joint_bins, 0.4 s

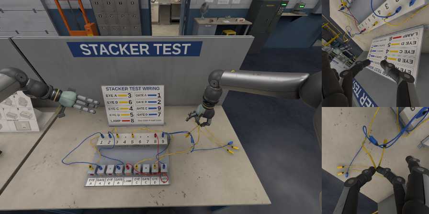R joints 98 34 -116 85 -68 9 91, 585 -234 199, -1 2 -100, 64 77 1, 0, tips 0 -8 146, 23 78 145, 0 9 147, -23 88 141. L joints 79 64 -78 69 -68 40 -22, 615 364 314, 22 -72 -65, 61 62 -49, 23, tips 0 21 145, 23 -102 129, 0 -19 147, -23 -99 133. Torso joints 921. Base. Head 0 45. Camera 138 1 790, 70 0 -71, 0 -100 0

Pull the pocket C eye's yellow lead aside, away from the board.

117 98 126 75 130 143 116 0 128 128 128 128 128 128 128 128 128 128 128 128 128 128 128 129 128 128 128 46 128 128 128 128 128 128 128 128 128 128 128 128 128 128 128 128 128 128
